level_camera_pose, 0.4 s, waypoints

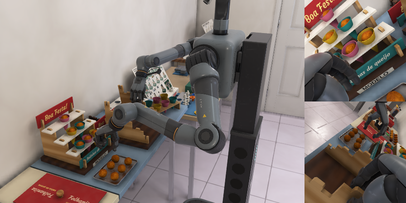R -69 680 1469, 1 100 0, -37 1 -93, 3, tips 17 38 122, 24 57 124, 6 58 123, -14 58 121. L -199 725 1109, 1 100 0, 91 -1 -41, 46, tips 16 -15 124, 26 -78 125, 6 -78 124, -13 -40 67. Base. Camera 837, 0 42 91, 100 1 0
R483670617501600500463501407003t500500500i500500500m500500500r500500500 L450681527501600500591499459046t500500500i500500500m500500500r500500500 B500500500

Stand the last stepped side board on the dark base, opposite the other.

R483675619502600501463502407000t505531484i498480490m500493497r500496499 Li500500501
